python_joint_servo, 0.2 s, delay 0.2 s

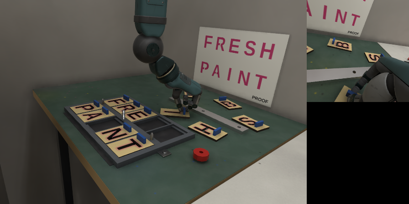R joints 62 85 96 -42 31, 328 -439 23, 34 2 -94, 6 -100 0, 0, tips 15 37 124, 17 55 125, 6 44 66. Torso joints 914. Base. Camera -320 -415 285, 93 11 -36, 14 -99 5
arm.servo_j([1.082, 1.488, 1.668, -0.741, 0.546])
arm.gripper.move(0.000)
arm.move_thumb(0.015, 0.037, 0.124)
arm.move_index(0.017, 0.055, 0.125)
arm.move_middle(0.006, 0.044, 0.066)
torso.move(0.914)
base.move(0.000, 0.000, 0.000)

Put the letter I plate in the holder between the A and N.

arm.servo_j([1.064, 1.459, 1.618, -0.596, 0.256])
arm.move_thumb(0.016, 0.045, 0.121)
arm.move_index(0.018, 0.047, 0.122)
arm.move_middle(0.006, 0.044, 0.063)
